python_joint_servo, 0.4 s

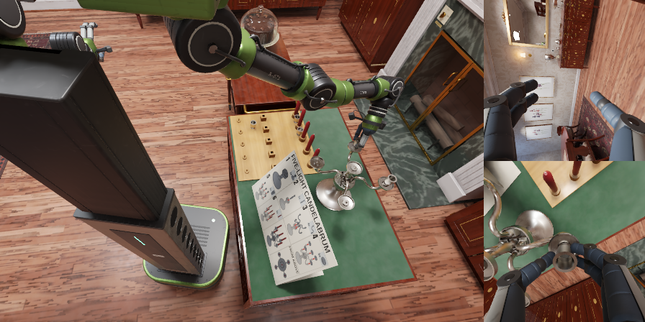R joints 61 47 33 -31 -108 -49, 308 -759 1019, -3 0 -100, 97 -25 -3, 21, tips 0 -21 144, 12 18 146, -12 18 146. L joints 14 -19 140 0 -81 0, 502 325 1233, 95 24 -18, -17 -4 -98, 80, tips 0 49 146, 12 -48 147, -12 -48 147. Torso joints 824. Base. Camera -347 -345 1817, 53 5 -85, 12 -99 2
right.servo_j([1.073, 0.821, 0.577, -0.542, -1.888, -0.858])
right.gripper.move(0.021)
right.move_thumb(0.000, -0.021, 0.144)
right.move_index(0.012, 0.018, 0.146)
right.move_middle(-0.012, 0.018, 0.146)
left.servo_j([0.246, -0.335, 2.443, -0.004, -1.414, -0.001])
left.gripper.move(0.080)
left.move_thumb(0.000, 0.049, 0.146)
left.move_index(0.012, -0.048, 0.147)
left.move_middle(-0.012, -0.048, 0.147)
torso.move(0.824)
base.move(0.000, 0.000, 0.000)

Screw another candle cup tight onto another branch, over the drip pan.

right.servo_j([1.042, 0.609, 0.961, -0.721, -1.636, -1.523])
right.gripper.move(0.022)
left.servo_j([0.248, -0.335, 2.444, -0.002, -1.415, -0.002])
left.move_index(0.012, -0.048, 0.146)
left.move_middle(-0.012, -0.048, 0.146)
